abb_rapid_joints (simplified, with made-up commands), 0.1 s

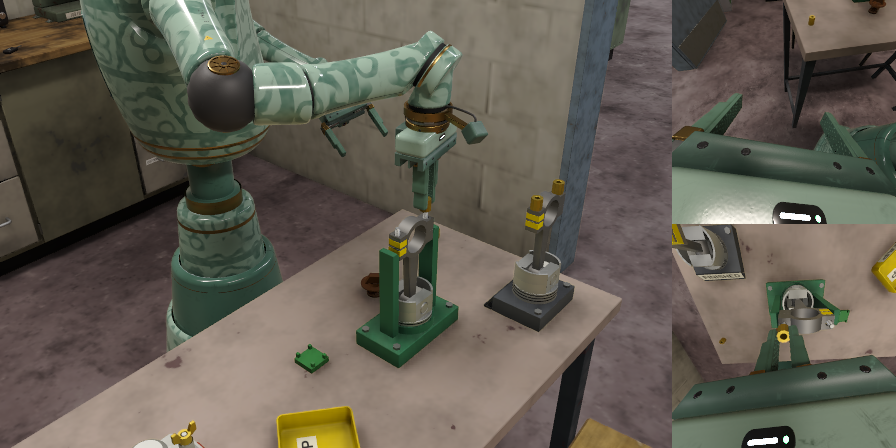R joints 40 69 -43 101 109 -110 -84, 403 -429 1043, -1 -1 -100, -58 -82 1, 15. L joints -7 43 -32 103 84 -28 118, 346 169 875, 47 -67 -57, -87 -44 -20, 110. Torso joints 469. Base. Camera 256 -1341 1555, 1 86 -52, 100 -3 -4
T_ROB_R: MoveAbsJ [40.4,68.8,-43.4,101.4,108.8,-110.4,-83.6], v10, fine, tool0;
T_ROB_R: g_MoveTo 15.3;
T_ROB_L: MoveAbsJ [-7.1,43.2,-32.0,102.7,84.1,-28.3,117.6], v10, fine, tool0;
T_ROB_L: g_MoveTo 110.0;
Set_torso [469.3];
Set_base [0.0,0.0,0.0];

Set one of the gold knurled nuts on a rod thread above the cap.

T_ROB_R: MoveAbsJ [39.7,68.6,-43.4,101.1,107.9,-109.5,-84.2], v30, fine, tool0;
T_ROB_R: g_MoveTo 0.2;
Set_base [0.0,-0.1,0.0];
